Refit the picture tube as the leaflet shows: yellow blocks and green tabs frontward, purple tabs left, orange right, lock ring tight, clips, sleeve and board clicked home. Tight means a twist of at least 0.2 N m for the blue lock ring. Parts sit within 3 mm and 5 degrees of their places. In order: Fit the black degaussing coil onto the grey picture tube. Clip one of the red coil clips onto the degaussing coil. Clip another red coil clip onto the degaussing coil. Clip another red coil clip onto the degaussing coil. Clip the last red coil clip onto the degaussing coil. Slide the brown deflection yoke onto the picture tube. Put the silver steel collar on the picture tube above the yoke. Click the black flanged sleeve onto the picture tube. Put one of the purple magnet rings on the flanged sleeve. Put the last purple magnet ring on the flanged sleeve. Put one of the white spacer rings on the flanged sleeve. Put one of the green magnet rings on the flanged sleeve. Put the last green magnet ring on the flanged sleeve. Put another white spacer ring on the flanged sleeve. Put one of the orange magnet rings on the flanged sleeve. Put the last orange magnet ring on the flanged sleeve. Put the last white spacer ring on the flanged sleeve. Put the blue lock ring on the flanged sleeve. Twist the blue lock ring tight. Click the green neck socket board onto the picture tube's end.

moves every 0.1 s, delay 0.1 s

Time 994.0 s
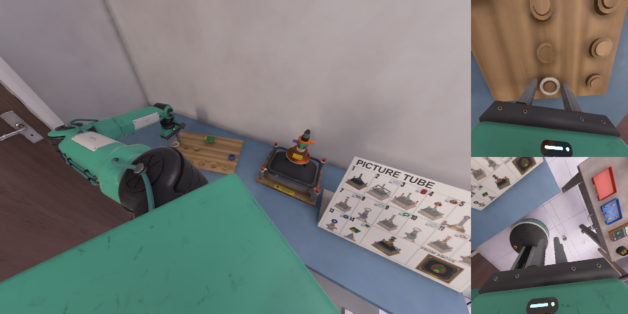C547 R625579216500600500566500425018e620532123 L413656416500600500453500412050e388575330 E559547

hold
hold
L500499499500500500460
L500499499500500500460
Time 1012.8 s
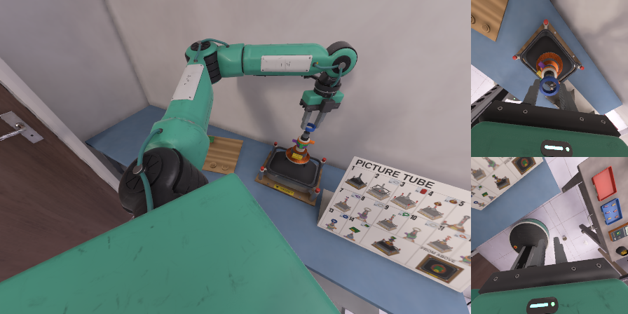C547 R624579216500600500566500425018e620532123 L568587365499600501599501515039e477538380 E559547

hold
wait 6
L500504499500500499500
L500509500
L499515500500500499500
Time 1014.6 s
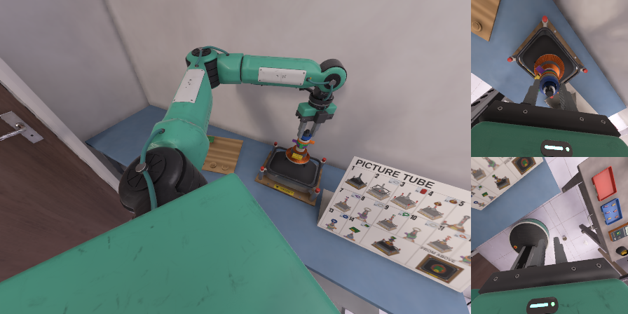C547 R624579216500600500566500425018e620532123 L568598365500600501599499515039e476543381 E559547

L499502500
L499504500
hold
L499501500500502501500
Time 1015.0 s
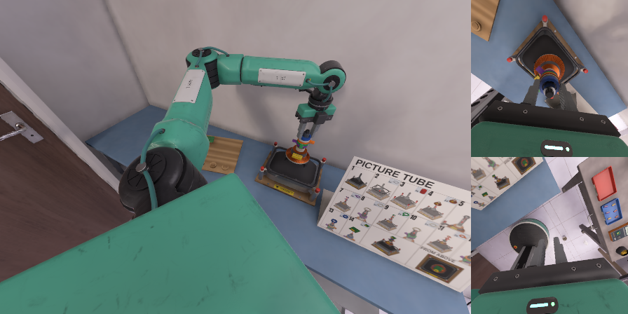C547 R624579216500600500566500425018e620532123 L568599365500600501599499515039e476543381 E559547

L500500500500513501500
L500500500500528501500e503499500
L499500500500542501500
L499500500500551501500
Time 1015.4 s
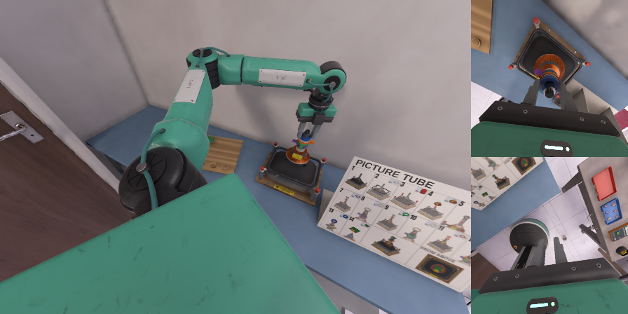C547 R625579216500600500566500425018e620533123 L568599365500600501598500480039e476543381 E559547

L499500500500556501500e503502500
L499500500500557500500
L499500500501557500500
L499500500501557500500e503501500
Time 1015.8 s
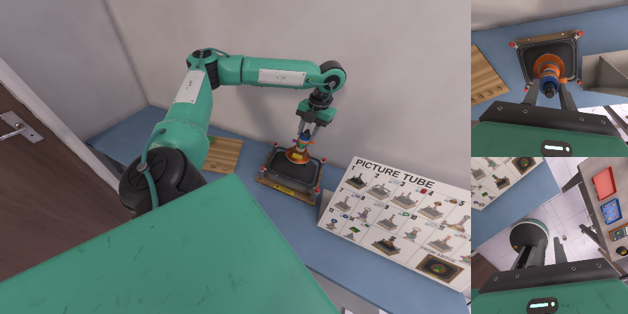C547 R624579216500600500566500425018e620532123 L568599365500600500561500421039e476544381 E559547

L499500500501557500500
L499500500501557500500
L499500500501556500500
L499500500501555500500e502500500
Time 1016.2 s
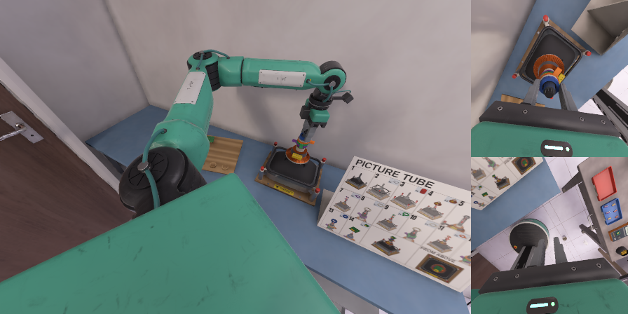C547 R624579216500600500566500425018e620532123 L568599365500600500483500401039e476545381 E559547

L499500501501556500500
L499500501501557500500
L499500501501556500500
L499499501500557500500e502500500
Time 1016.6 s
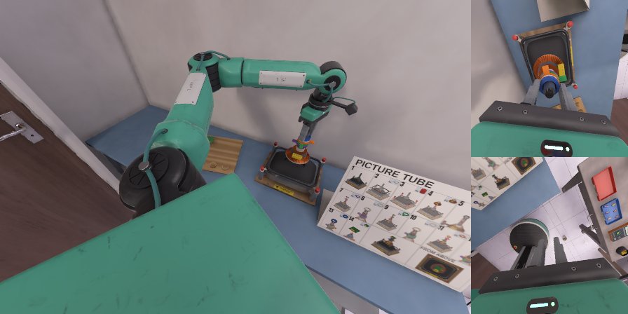C547 R624579216500600500566500425018e620532123 L568599365499600500417499445039e476546381 E559547

L499499501500556499500
L499499501501557499500
L499499501501556499500
L499499501500556499500e501500500
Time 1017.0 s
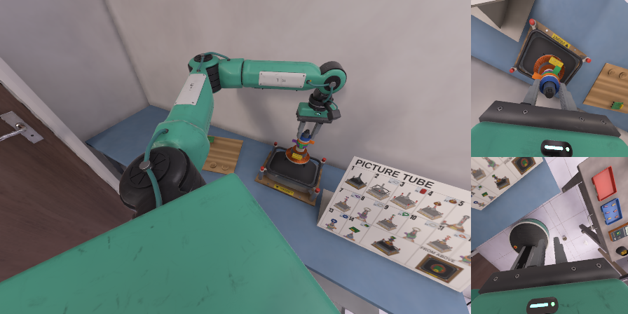C547 R624579216500600500566500425018e620533123 L568599364499600500403499523039e477547381 E559547

L499499501500556499500
L499499501500555499500
L499499501500547499500
L500499501500536499510
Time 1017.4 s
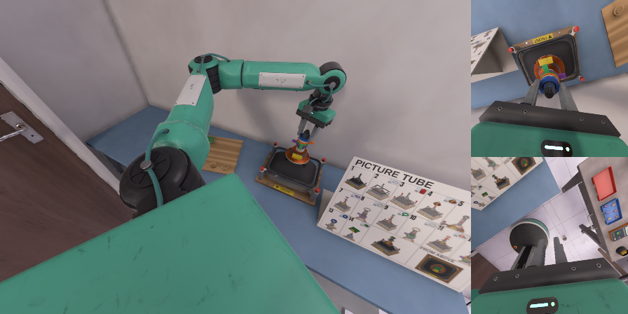C547 R624579216500600500566500425018e620533123 L568599365499600500448499586039e476548381 E559547

L500499501500521499508
hold
L499499499500501500500
L499499499
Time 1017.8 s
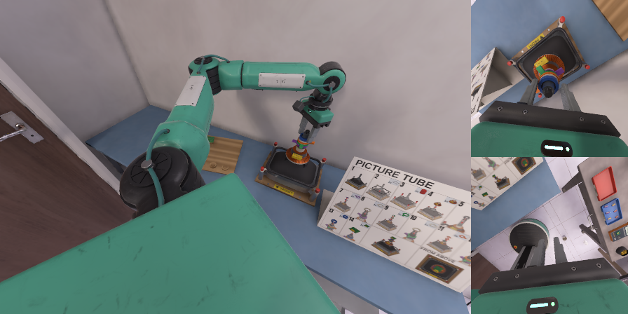C547 R624579216500600500566500425018e620533123 L568599365500600500472500596047e476548381 E559547

L499499499
hold
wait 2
L499499499500498500500e503495499
L499499499500487500500e503495499
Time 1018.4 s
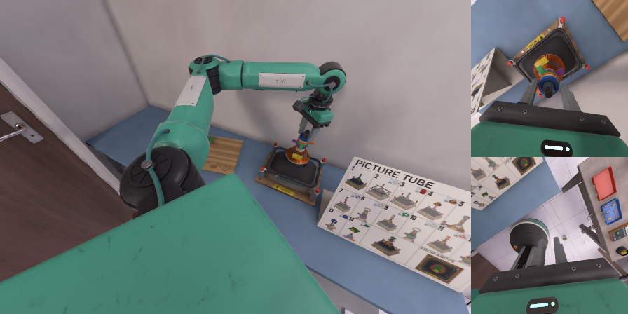C547 R624579216500600500566500425018e620532123 L568599365499600500471500596047e476547381 E559547

L500498499500473500500
L500499500500459500500
L499500500500451500500
L499500500500447500500
